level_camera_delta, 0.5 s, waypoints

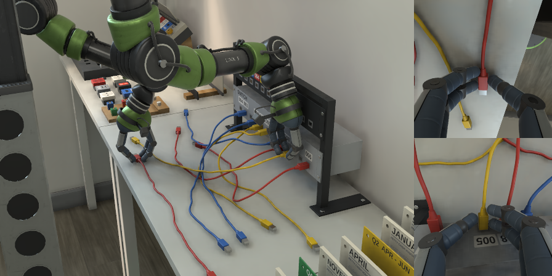R 171 626 1214, 3 99 17, -47 -13 88, 13, tips 0 -16 145, 12 14 146, -12 15 147. L -208 709 1369, 0 99 11, -93 4 -36, 11, tips 0 15 146, 12 -13 147, -12 -13 147. Base. Camera 1527, -1 43 90, 100 3 0

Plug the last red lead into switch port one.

R451469439503518494505t500497501i500503501m500502500 L501501501500500499489t500481491i500514494m500515494
